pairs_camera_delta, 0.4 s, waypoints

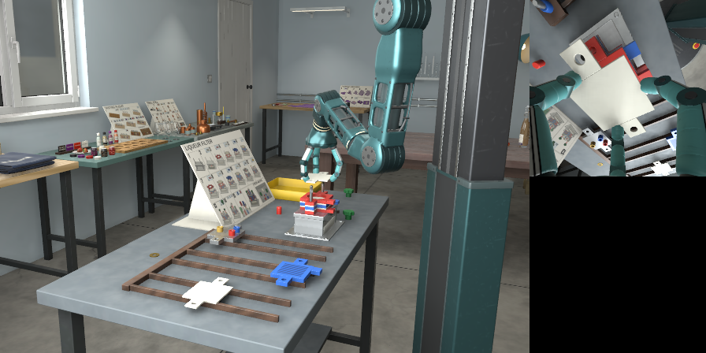R 172 -2 1564, -1 98 22, 11 22 -97, 82, tips 0 -57 152, 34 20 152, -45 26 152. Base. Camera 1316, 1 -98 -22

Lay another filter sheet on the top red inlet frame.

position x=-1 y=+10 z=+1 rotation rx=+0.0 ry=+0.0 rz=-0.2 grip=-15 thumb thumb_x=+0 thumb_y=+29 thumb_z=-5 index index_x=-31 index_y=-14 index_z=-12 middle middle_x=+37 middle_y=-17 middle_z=-11
